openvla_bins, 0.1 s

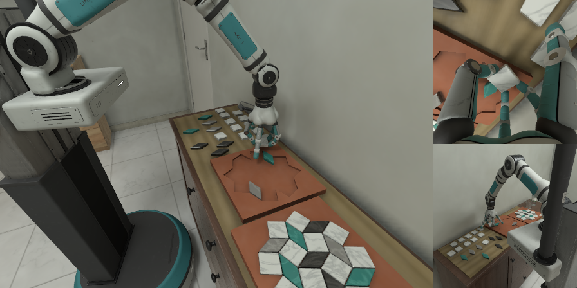R 177 -13 788, 9 82 56, 99 -3 -13, 48, tips 0 -32 147, 98 -32 140, 19 26 146, -19 26 146, -97 -32 142. Base. Camera 1315, -6 -82 -57

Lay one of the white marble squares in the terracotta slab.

138 137 112 128 148 137 53 128 128 128 128 128 128 128 128 128 128 128 128 128 128 128 128 128 128
